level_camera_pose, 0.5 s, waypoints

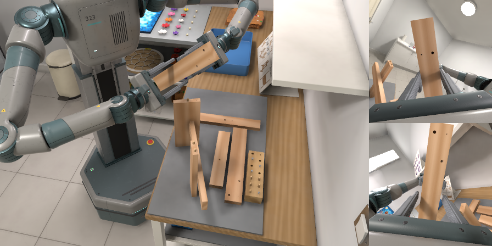R -31 662 914, 68 0 73, 52 71 -48, 78. L 1 629 902, -68 0 -73, -52 -71 48, 60. Base. Camera 1818, -1 71 71, 100 1 0
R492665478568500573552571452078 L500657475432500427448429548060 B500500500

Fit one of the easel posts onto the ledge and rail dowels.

R492665479568500573552571452078 L500657475432500427449429548049
